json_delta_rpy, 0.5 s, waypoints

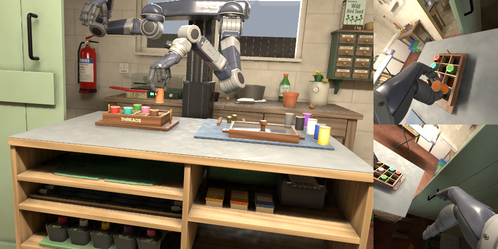R 405 -311 1279, 0 0 -100, 100 0 0, 96, tips 15 -12 123, 21 106 124, 4 106 125, -13 107 122, -28 104 102. L 540 69 1030, -1 1 -100, -84 55 1, 25, tips 15 -26 124, 24 -66 126, 6 -66 125, -10 -42 56, -22 -41 51. Base. Camera 1576 576 1115, -92 -35 -18, -36 93 5

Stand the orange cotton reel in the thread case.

{"right": {"position": {"x": -0.2, "y": 0.0, "z": 0.0}, "rotation": {"roll": 0.0, "pitch": 0.1, "yaw": 0.0}, "thumb": {"thumb_x": 0.0, "thumb_y": 0.1, "thumb_z": 0.0}}, "left": {"position": {"x": 14.8, "y": -34.1, "z": -1.8}, "rotation": {"roll": -0.6, "pitch": -0.2, "yaw": -2.0}, "grip": 0.11, "thumb": {"thumb_x": 0.8, "thumb_y": -11.5, "thumb_z": -2.7}, "index": {"index_x": -0.9, "index_y": 6.0, "index_z": -1.4}, "middle": {"middle_x": -0.1, "middle_y": 5.8, "middle_z": -2.0}, "ring": {"ring_x": -0.5, "ring_y": 0.5, "ring_z": 0.5}, "little": {"little_x": 0.7, "little_y": 0.9, "little_z": 0.7}}, "base": {"forward": 0.2, "left": 0.2, "turn_left": 0.0}}
